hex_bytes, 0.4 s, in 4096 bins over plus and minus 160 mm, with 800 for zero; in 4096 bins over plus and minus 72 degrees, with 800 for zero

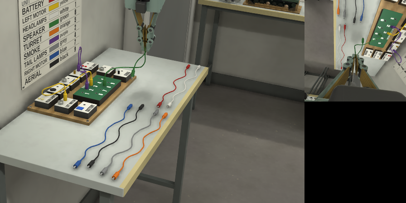R 26 607 1679, 8 95 31, -97 0 25, 2. Camera 1577, 3 44 90, 100 -8 0

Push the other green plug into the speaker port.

5DD79DA2D83078B877FFF
